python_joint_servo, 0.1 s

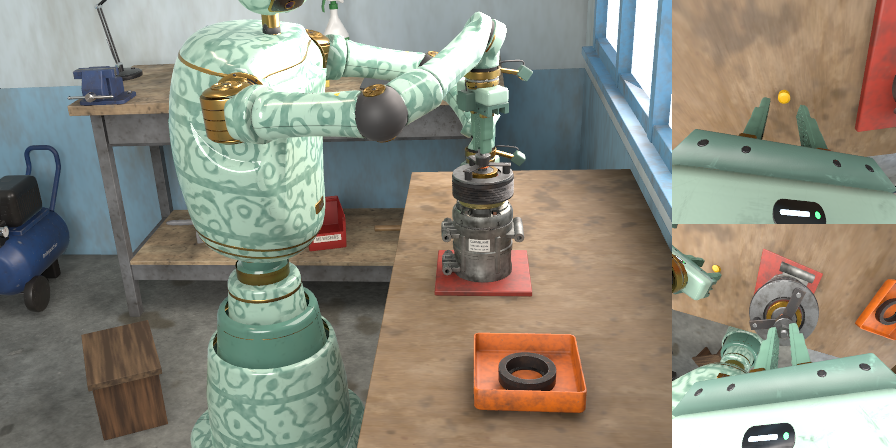R joints 102 20 -76 85 140 -132 -105, 521 -81 282, 0 0 -100, 63 -78 0, 16. L joints 84 31 -94 94 105 -95 76, 496 135 51, 0 0 -100, -30 -95 0, 38. Torso joints 294. Base. Camera 680 -1615 797, -27 88 -40, 96 26 -7
right.servo_j([1.782, 0.350, -1.334, 1.480, 2.445, -2.308, -1.831])
right.gripper.move(0.016)
left.servo_j([1.468, 0.541, -1.640, 1.640, 1.826, -1.658, 1.322])
left.gripper.move(0.038)
torso.move(0.294)
base.move(0.000, 0.000, 0.000)

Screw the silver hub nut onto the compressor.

right.servo_j([1.862, 0.363, -1.461, 1.478, 2.443, -2.169, -1.422])
right.gripper.move(0.008)
left.servo_j([1.469, 0.540, -1.639, 1.638, 1.828, -1.659, 1.321])
